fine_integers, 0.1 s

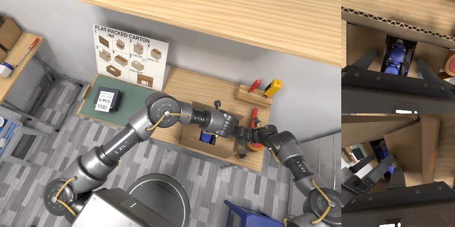R 584 -114 123, -15 65 -74, 17 -72 -67, 0. L 597 -30 124, 23 6 -97, 23 -97 -1, 110. Base. Camera 256 17 1046, 29 17 -94, 51 -86 1
58380,-11365,12331,-23970,-2786,1030,0,59725,-2966,12387,-30618,-3497,-3747,10987,0,0,0

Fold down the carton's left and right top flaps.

58089,-12831,15254,-23972,-2805,1065,34,59768,-2998,11843,-30694,-3517,-3734,10960,13,0,1
